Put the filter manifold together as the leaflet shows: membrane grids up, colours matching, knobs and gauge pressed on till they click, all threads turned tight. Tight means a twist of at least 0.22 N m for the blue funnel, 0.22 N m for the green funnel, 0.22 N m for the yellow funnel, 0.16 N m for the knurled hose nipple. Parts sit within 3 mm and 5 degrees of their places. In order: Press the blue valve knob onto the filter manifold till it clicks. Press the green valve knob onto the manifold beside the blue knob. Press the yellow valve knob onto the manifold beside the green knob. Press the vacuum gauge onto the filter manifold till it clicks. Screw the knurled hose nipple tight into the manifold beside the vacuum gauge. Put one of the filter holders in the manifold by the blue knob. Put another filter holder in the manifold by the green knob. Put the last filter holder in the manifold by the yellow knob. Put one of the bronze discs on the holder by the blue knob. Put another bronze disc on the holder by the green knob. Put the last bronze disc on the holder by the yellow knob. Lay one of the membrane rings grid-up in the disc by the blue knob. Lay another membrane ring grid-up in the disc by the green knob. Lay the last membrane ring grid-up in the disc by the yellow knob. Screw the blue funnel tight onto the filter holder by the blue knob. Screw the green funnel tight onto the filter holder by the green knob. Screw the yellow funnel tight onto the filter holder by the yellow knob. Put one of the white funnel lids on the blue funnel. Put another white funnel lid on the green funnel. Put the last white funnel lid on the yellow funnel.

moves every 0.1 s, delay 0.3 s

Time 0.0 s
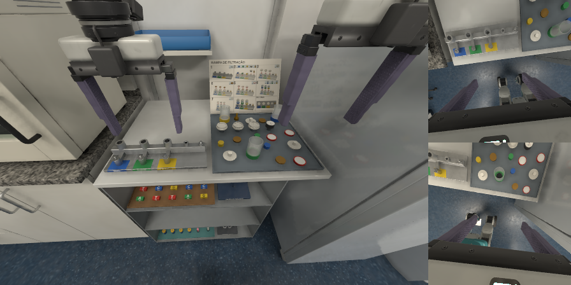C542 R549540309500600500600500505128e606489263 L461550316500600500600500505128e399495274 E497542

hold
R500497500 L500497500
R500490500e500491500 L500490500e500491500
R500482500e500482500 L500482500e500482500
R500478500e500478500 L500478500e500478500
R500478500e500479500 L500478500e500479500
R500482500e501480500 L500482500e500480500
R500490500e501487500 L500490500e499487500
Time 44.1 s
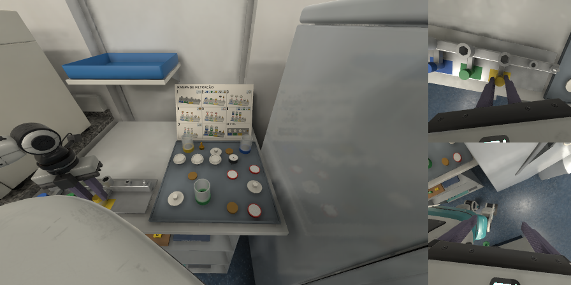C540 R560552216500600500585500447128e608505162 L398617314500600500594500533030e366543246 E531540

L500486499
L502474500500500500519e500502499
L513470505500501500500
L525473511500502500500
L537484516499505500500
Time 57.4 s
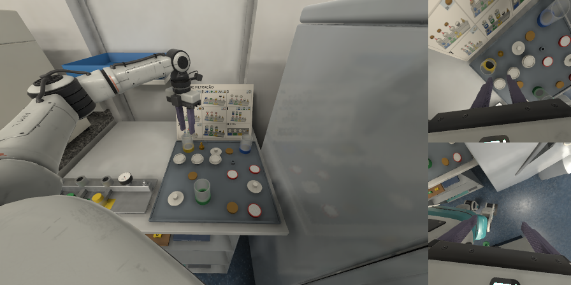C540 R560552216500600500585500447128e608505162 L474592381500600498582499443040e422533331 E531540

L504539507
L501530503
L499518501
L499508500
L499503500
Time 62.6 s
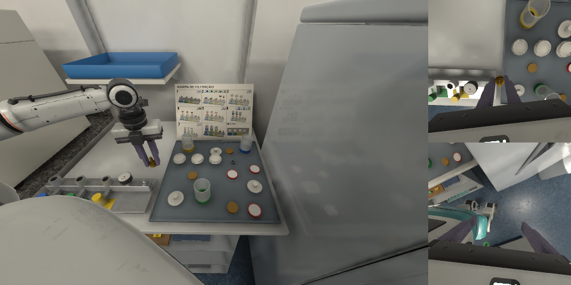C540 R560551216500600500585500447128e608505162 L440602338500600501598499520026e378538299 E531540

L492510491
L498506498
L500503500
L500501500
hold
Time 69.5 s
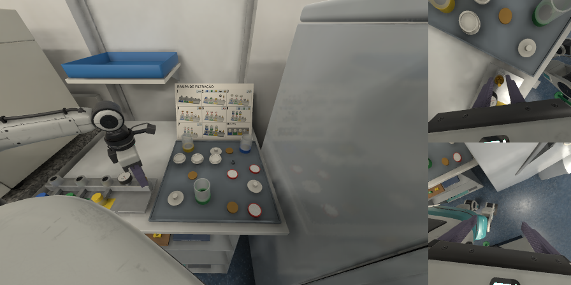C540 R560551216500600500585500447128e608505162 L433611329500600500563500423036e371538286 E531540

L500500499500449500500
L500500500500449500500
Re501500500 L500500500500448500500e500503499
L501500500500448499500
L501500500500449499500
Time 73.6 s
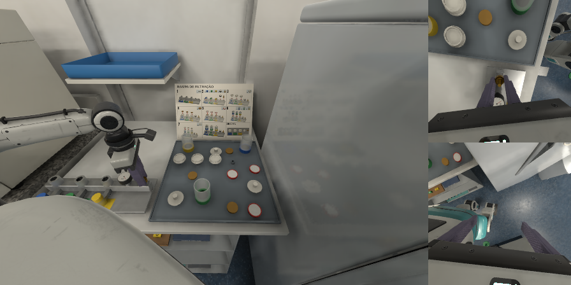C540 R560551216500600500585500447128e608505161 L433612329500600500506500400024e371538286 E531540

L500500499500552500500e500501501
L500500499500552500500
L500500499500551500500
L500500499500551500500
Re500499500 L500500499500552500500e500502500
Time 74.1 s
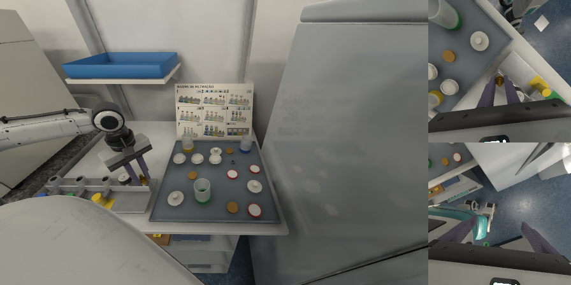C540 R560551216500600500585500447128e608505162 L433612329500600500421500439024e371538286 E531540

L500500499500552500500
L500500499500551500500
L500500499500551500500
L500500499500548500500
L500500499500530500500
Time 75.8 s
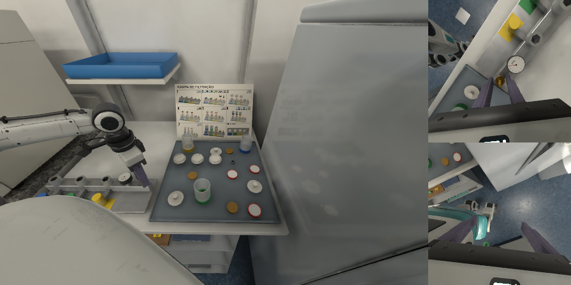C540 R560552216500600500585500447128e608505162 L433612329500600500429500570036e371537286 E531540

L500500500500450500500
L500499500500449500500
Re500499500 L500500500500449500500e500503500
L500500500500448500500
L500500500500448500500
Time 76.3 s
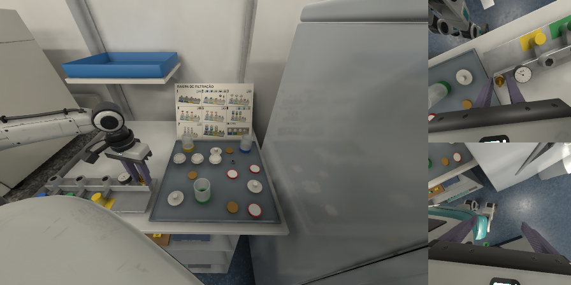C540 R560551216500600500585500447128e608505162 L433612329500600500401500517036e371537286 E531540

L500500500500449500500
L500500500500449500500
L500500500500449500500e500502501
L500500500500448500500
L500500500500448500500
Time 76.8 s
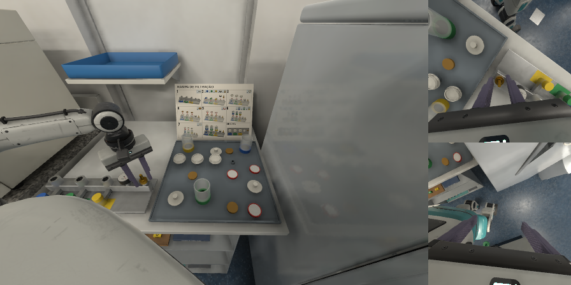C540 R560551216500600500585500447128e608505162 L433612329500600500430500428036e371538286 E531540

L500500500500449500500
L500500500499449500500
Re500499500 L500500500499449500500e501503501
L500500500500449500500
L500500500500448500500
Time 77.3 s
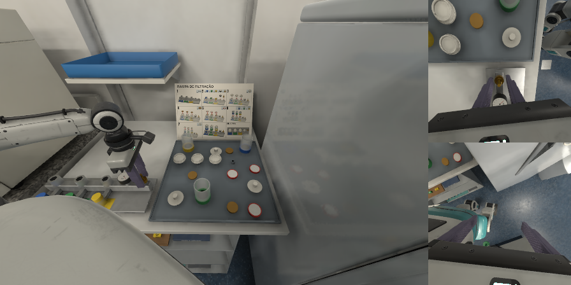C540 R560551216500600500585500447128e608505162 L433612329500600500529500404036e371537286 E531540

L500500499500448500500
L500500500500449500500
L500500500500449500500e500502502
L500500500500448500500
L500500500500449500500
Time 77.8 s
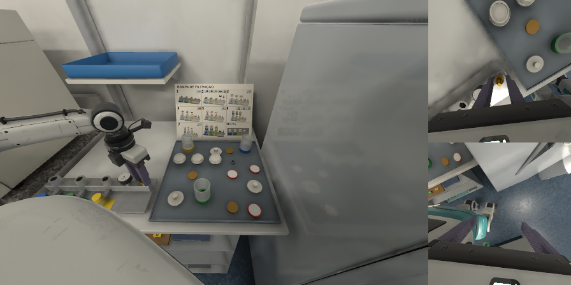C540 R560551216500600500585500447128e608505161 L433612329500600500595500470036e371538286 E531540

L500500500500449500500
Re500499500 L500500500500449500500e500503500
L500500500500448499500
L500500501500448499500
L500500500499449500500
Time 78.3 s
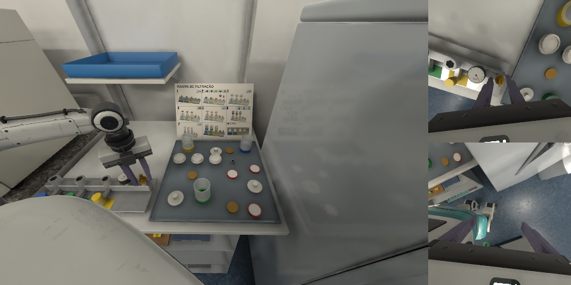C540 R560551216500600500585500447128e608505162 L433612329500600500584500554036e371538286 E531540

L501500500500449500500
Re500499500 L500500500500449500500e500502499
L500500500500452500500
L500500500500470500500
L500500500500489500500
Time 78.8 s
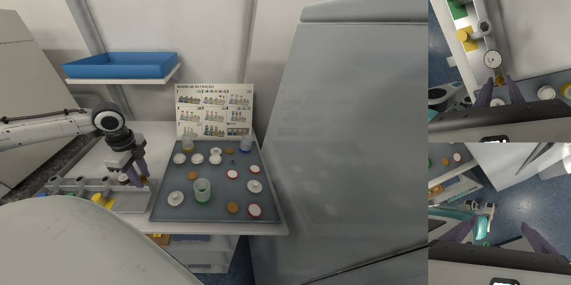C540 R560551216500600500585500447128e608505161 L433612329500600500503500600036e371538286 E531540

hold
L500500500500501500464
hold
hold
hold
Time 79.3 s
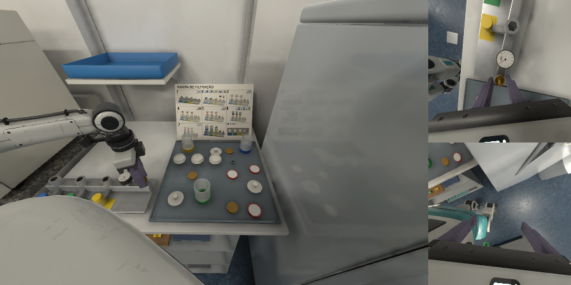C540 R560552216500600500585500447128e608505161 L433612329500600500467500594036e371539286 E531540

hold
L500500499
L500500499500503500500
L500500499500521500500
L500500499500541500500
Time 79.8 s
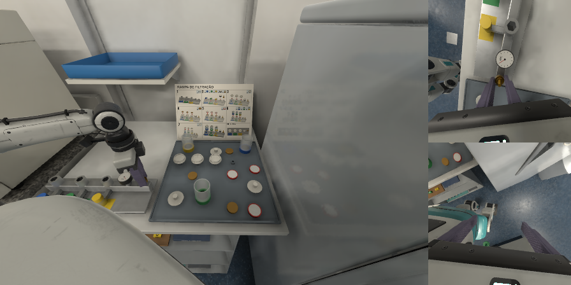C540 R560552216500600500585500447128e608505161 L433612329500600500467500595026e371539286 E531540

L500500499500550500500e501501500
L500500499500552500500
L500500499500552500500
L500500499500551500500
Re500499500 L500500499500551500500e500502500
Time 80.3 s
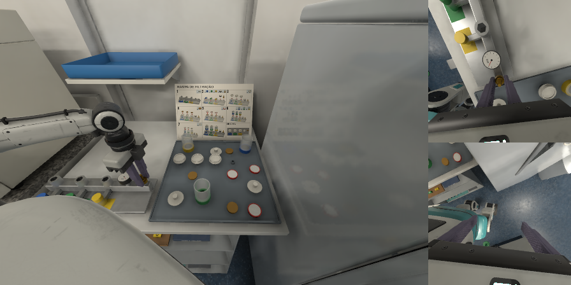C540 R560551216500600500585500447128e608505161 L433612329500600500536500593026e371538286 E531540

L500500499500551500500
L500500499500552500500
L500500499500552500500
L500500499500551500500
L500500499500551500500e500501501
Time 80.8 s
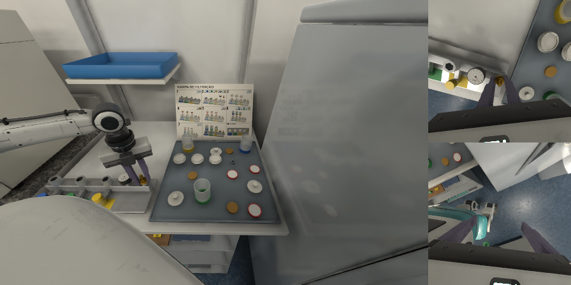C540 R560552216500600500585500447128e608505161 L433612329500600500595500533026e371539286 E531540

L500500499500552500500
L500500499500552500500
L500500499500551500500
L500500499500551500500e500502501
L500500499500552500500
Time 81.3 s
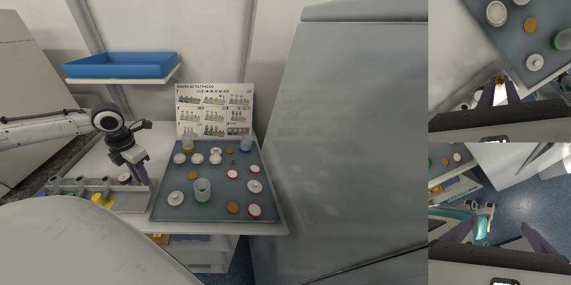C540 R560551216500600500585500447128e608505161 L433612329500600500580500440026e371538286 E531540

L500500499500552500500
L500500499500551500500
L500500499500551500500
Re500499500 L500500499500552500500e500502501
L500500499500552500500
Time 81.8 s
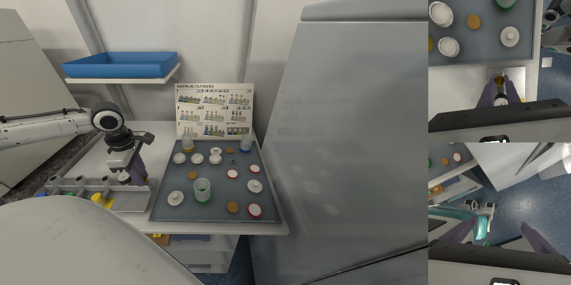C540 R560551216500600500585500447128e608504161 L433612329500600500486500401026e371537286 E531540

L500500499500551500500
L500500499500551500500
L500500499500552500500
Re500499500 L500500499500552500500e500502500
L500500499500551500500
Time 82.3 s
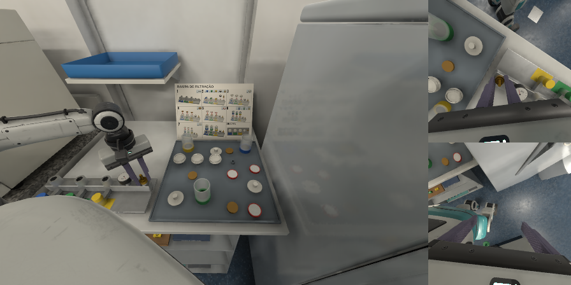C540 R560551216500600500585500447128e608505161 L433612329500600500415500447026e371538286 E531540

L500500499500551500500
L500500499500552500500
L500500499500548500500
L500500499500530500500e499502501
hold
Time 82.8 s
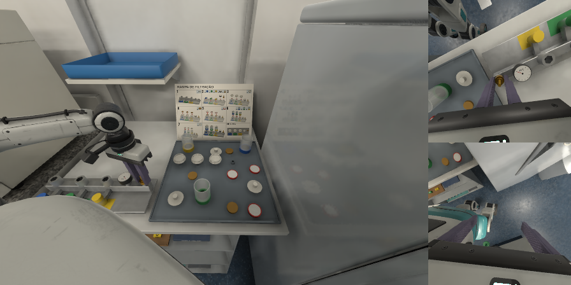C540 R560552216500600500585500447128e608505161 L433613329500600500413500549026e371538286 E531540

hold
hold
L500500499500500500510
hold
hold
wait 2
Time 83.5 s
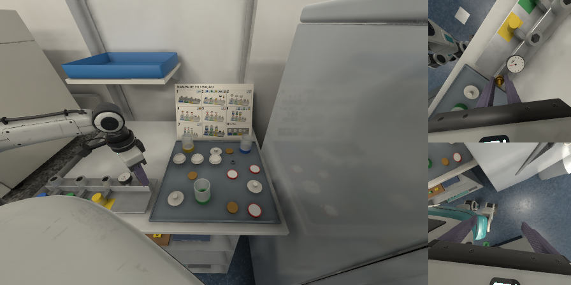C540 R560551216500600500585500447128e608505161 L433613329500600500429500570026e371538286 E531540

hold
L500500500500488500500
L500500500500468500500
L500500500500453500500
L500500501500449500500
L500500501500449500500e500503501
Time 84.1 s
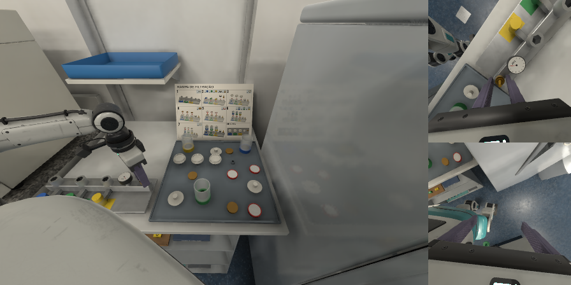C540 R560551216500600500585500447128e608505161 L433613329500600500420500560036e371538286 E531540

L500500500500449500500
L500500499500448500500
L500500500500448500500
L500500500500449500500
Re500499500 L500500500500449500500e500503500
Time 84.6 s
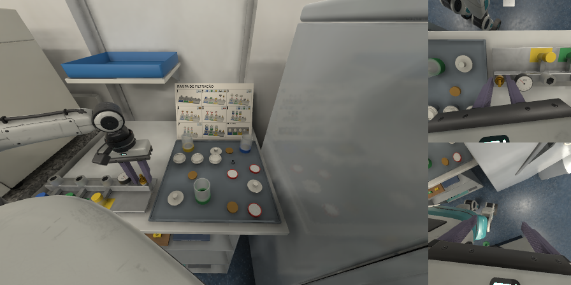C540 R560551216500600500585500447128e608504161 L433612329500600500405500469036e371537286 E531540

L500500500500448500500
L500500500500448500500
L500500500500449500500
L500500500500449500500
Re500499500 L500500500500449500500e500503501
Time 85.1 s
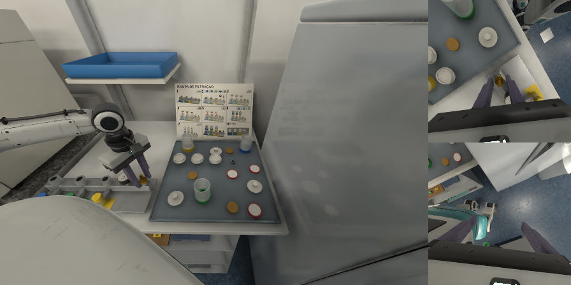C540 R560551216500600500585500447128e608505161 L433612329500600500463500407036e371538286 E531540

L500500500500449500500
L500500500500448500500
L500500500499448500500
L500500500500449500500
L500500500500449500500e500501500
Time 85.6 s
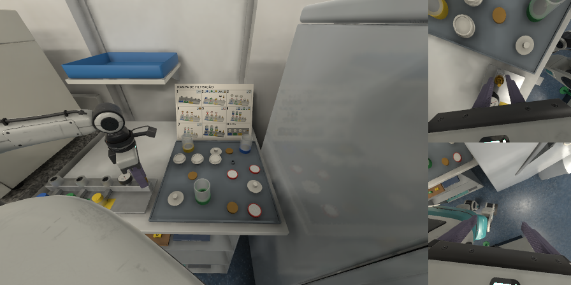C540 R560551216500600500585500447128e608505161 L433613329500600501555500417036e371539286 E531540

L500500500500449500500
L500500500500448500500
Re500499500 L500500500500448500500e500502499
L501500500500449500500
L500500500500449500500
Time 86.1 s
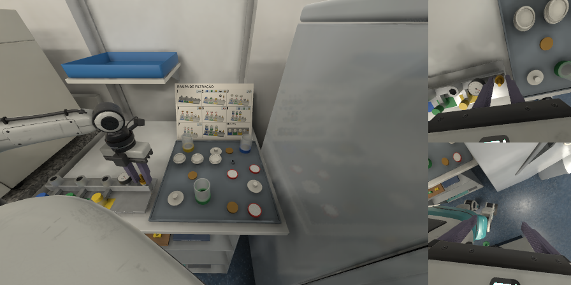C540 R560551216500600500585500447128e608504161 L433612329500600500600500508036e371538286 E531540

L500500500500449500500
L500500500500448500500
Re500499500 L500500500500448500500e499503498
L500500500500449500500
L500500500501449500500
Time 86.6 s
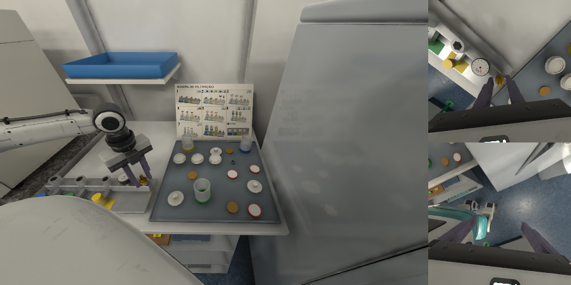C540 R560551216500600500585500447128e608505161 L433612329500600500549500587036e372538287 E531540

L500500500501460500500
L500500500500481500500
hold
L500500500500500500500
L500500500500500500464
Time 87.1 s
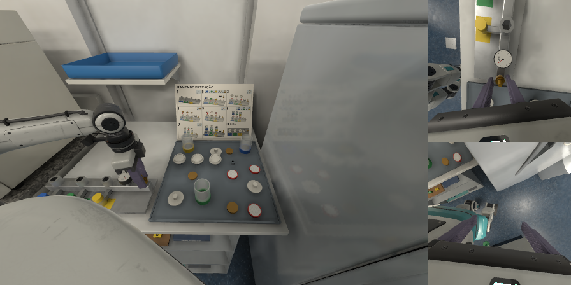C540 R560552216500600500585500447128e608505161 L433613329500600500471500596036e371539286 E531540

hold
hold
hold
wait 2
L500500499500512500500
L500500499500532500500
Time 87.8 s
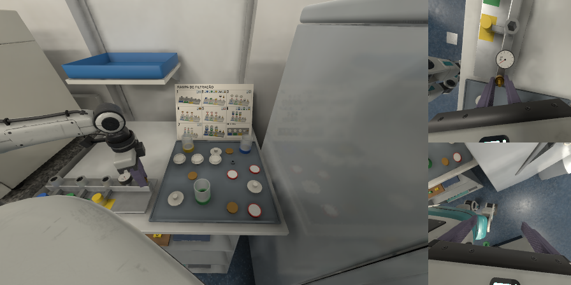C540 R560552216500600500585500447128e608505161 L433613329500600500467500594025e371539286 E531540

L500500499500546500500e501501499
L500500499500551500500
L500500499500552500500
L500500499500552500500
Re501500500 L500500499499552500500e500502500
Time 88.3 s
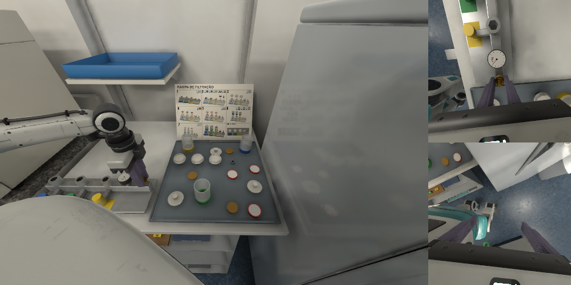C540 R560552216500600500585500447128e608505161 L433613329500600500507500600025e371539286 E531540

L500500499499552500500
L500500499500552500500
L500500499500552500500
L500500499499551500500
L500500499499551500500e500501501
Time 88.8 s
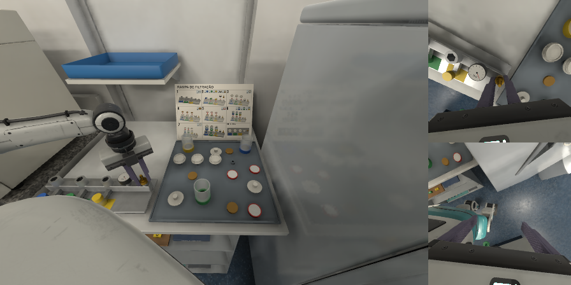C540 R560552216500600500585500447128e608505161 L433613329500600500591500541025e371539286 E531540

L500500499500552500500
L500500499500552500500
L500500499500551500500
Re500499500 L500500499500551500500e500502500
L500500499500551500500
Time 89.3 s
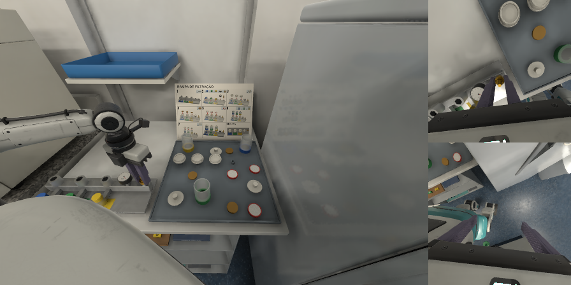C540 R560551216500600500585500447128e608505161 L433612329500600500585500448025e371538286 E531540

L500500499500552500500
L500500499500552500500
L500500499500551500500
L500500499500551500500e500501501
L500500499500552500500
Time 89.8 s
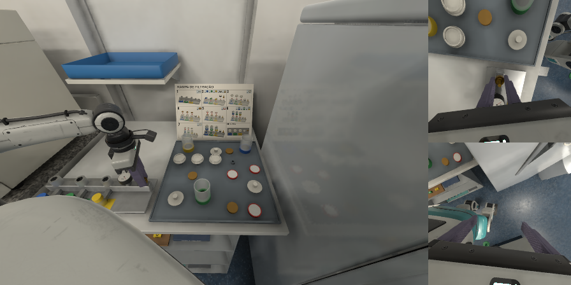C540 R560552216500600500585500447128e608505161 L433613329500600500505500400025e371538286 E531540

L500500499500552500500
L500500499500551500500e499501500
L500500499500551500500
L500500499500552500500
L500500499500552500500
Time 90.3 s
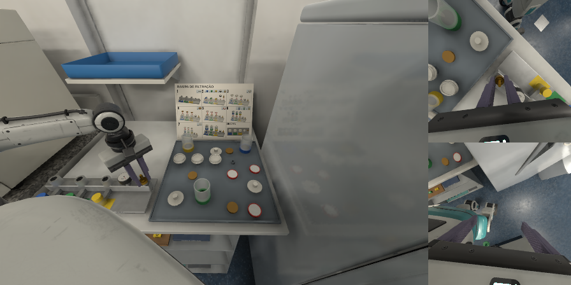C540 R560551216500600500585500447128e608505161 L433613329500600500421500439025e371538286 E531540

L500500499500551500500
L500500499500551500500e499502500
L500500499500552500500
L500500499500540500500
L500500499500519500500
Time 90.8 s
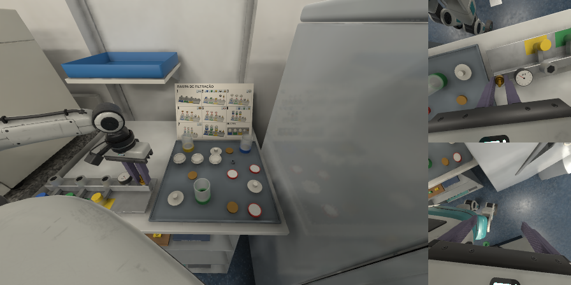C540 R560551216500600500585500447128e608504161 L433613329500600500402500521025e371537286 E531540

hold
hold
L500500499499500500511
hold
hold
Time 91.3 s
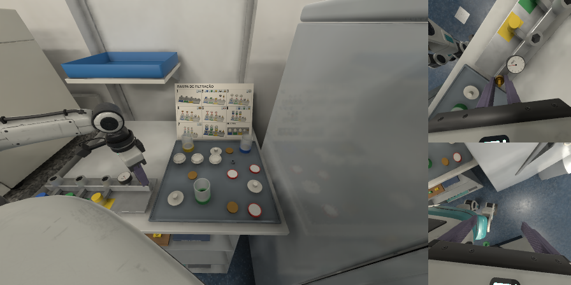C540 R560551216500600500585500447128e608504161 L433613329500600500429500570025e371537286 E531540

hold
L500500501500496500500
L500500501500478500500
L500500500500459500500
Re500499500 L500500500500450500500e500503500
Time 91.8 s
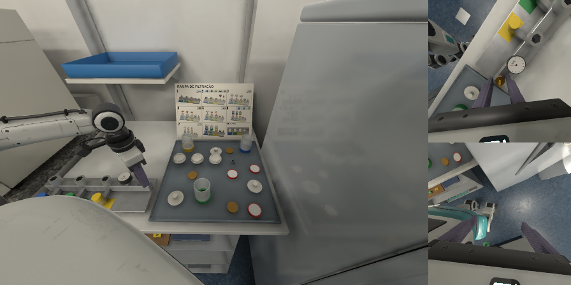C540 R560551216500600500585500447128e608504161 L433613329500600500429500570036e371537286 E531540

L500500500500449501500
L500500501500448501500
L500500500500448500500
L501500500501449500500
L500500500500449500500e499502500
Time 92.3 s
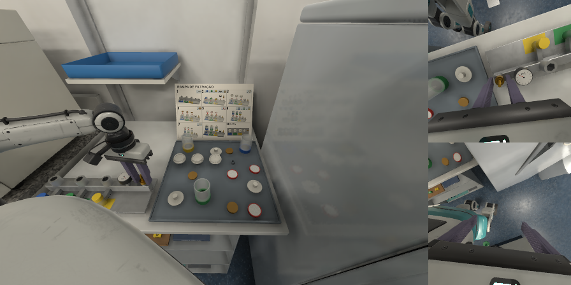C540 R560551216500600500585500447128e608505161 L433613329500600500400500508036e371538286 E531540

L500500500500449500500
L500500500500448500500
L500500500500448500500
Re500499500 L500500500500449500500e500502500
L500500500500449500500
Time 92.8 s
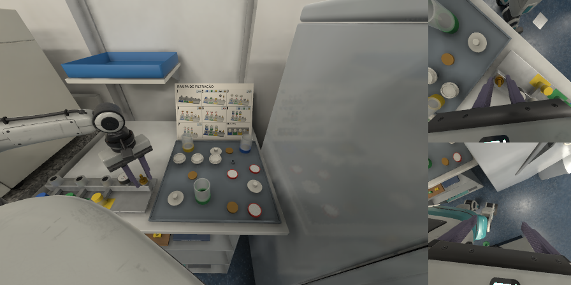C540 R560551216500600500585500447128e608504161 L433613329500600500445500416036e371537286 E531540

L500500500500449500500
L500500500500448500500
L500500500500448500500
Re500499500 L500500500500449500500e500503500
L500500500500449500500
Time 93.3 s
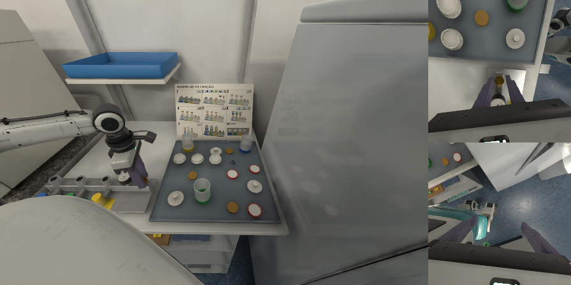C540 R560551216500600500585500447128e608505161 L433613329500600500529500404036e371538286 E531540

L500500500500449500500
L500500500500449500500
L500500500500448500500
L500500500500448499500e500502500
L500500500500449499500
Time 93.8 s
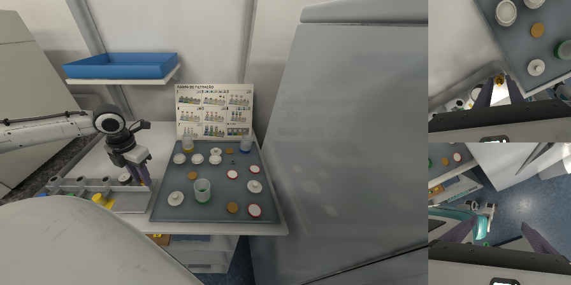C540 R560552216500600500585500447128e608505161 L433613329500600500595500470036e371539286 E531540

L500499500500449500500
L500500500500448500500
Re500499500 L500500500500448500500e500503500
L500500500500449500500
L500500500500449500500
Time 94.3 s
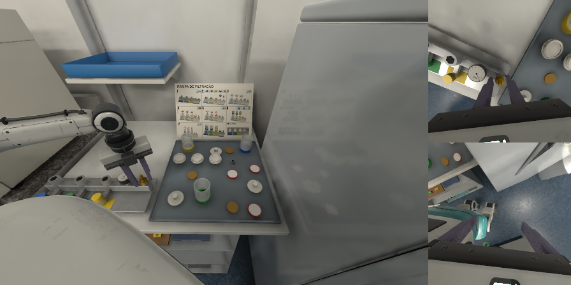C540 R560551216500600500585500447128e608504161 L433612329500600500579500562036e371538286 E531540

L500500499500449500500
L501500500500452500500
L500500500500470500500
hold
L500500500
